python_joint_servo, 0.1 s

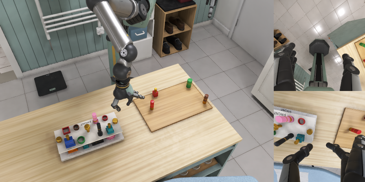R joints 30 134 -66 95 -59 35 17, 141 -736 181, -1 0 -100, 61 79 -1, 37, tips 0 -28 145, 23 98 133, 0 27 146, -23 102 129. L joints 143 10 -118 97 -67 49 -96, 484 29 315, 0 0 -100, 0 -100 0, 126, tips 0 76 145, 23 -74 147, 0 -74 147, -23 -74 147. Torso joints 726. Base. Camera 378 -1441 1122, -16 65 -75, 97 24 0
right.servo_j([0.518, 2.343, -1.160, 1.650, -1.038, 0.608, 0.293])
right.gripper.move(0.037)
right.move_thumb(0.000, -0.028, 0.145)
right.move_index(0.023, 0.098, 0.133)
right.move_middle(0.000, 0.027, 0.146)
right.move_ring(-0.023, 0.102, 0.129)
left.servo_j([2.493, 0.177, -2.066, 1.691, -1.166, 0.863, -1.680])
left.gripper.move(0.126)
left.move_thumb(0.000, 0.076, 0.145)
left.move_index(0.023, -0.074, 0.147)
left.move_middle(0.000, -0.074, 0.147)
left.move_ring(-0.023, -0.074, 0.147)
torso.move(0.726)
base.move(0.000, 0.000, 0.000)

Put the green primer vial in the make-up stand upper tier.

right.servo_j([0.536, 2.348, -1.096, 1.792, -1.033, 0.547, 0.329])
right.move_thumb(0.000, -0.029, 0.145)
right.move_index(0.023, 0.103, 0.128)
right.move_ring(-0.023, 0.102, 0.130)
